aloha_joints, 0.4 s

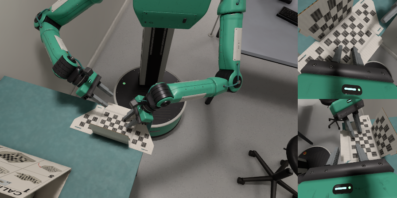R joints -5 52 -2 123 -91 63 -53, 460 -257 81, 29 75 -60, 95 -30 10, 50. L joints 45 7 -63 94 -131 69 -7, 537 -170 29, 15 -59 -79, -97 -25 0, 30. Torso joints 641. Camera 962 -167 879, -53 9 -84, 3 100 9
[0.780, 0.125, -1.099, 1.634, -2.287, 1.207, -0.128, 0.28, -0.089, 0.905, -0.041, 2.146, -1.584, 1.103, -0.921, 0.45, 0.641]

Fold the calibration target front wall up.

[0.817, 0.061, -1.115, 1.503, -2.229, 1.174, -0.237, 0.28, -0.193, 0.849, -0.081, 2.133, -1.705, 0.994, -1.044, 0.45, 0.641]
